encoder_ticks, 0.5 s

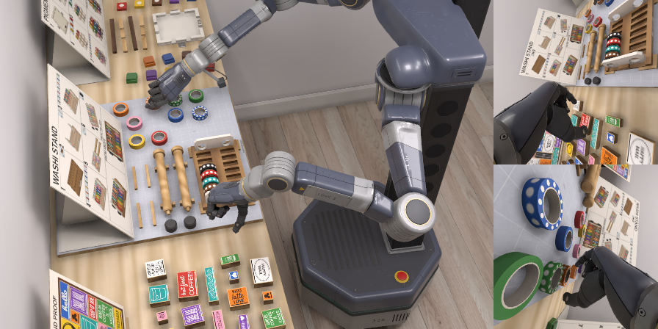R joints 46 61 -93 78 25 -26 -22, 675 -193 47, 72 -35 -61, 44 90 0, 40, tips 15 9 124, 15 84 126, 6 43 74, -10 40 66, -21 39 59. L joints 77 72 -74 97 75 -66 -33, 521 369 162, 22 26 -94, -75 66 0, 34, tips 15 -13 124, 15 -80 126, 6 -44 74, -10 -40 66, -21 -39 60. Torso joints 545. Base. Camera 567 1299 1476, -7 -64 -77, -99 13 -2
2569,2742,988,2933,2328,1752,1796,40,15,9,124,15,84,126,6,43,74,-10,40,66,-21,39,59,2924,2868,1207,3149,2898,1298,1668,34,15,-13,124,15,-80,126,6,-44,74,-10,-40,66,-21,-39,60,545,0,0,2048

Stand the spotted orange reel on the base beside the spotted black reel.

2567,2736,988,2927,2321,1758,1795,39,15,11,124,15,83,126,6,43,74,-10,40,65,-21,39,59,2924,2869,1207,3149,2898,1298,1668,34,15,-13,124,15,-81,126,6,-43,74,-10,-40,66,-21,-39,60,545,0,0,2048
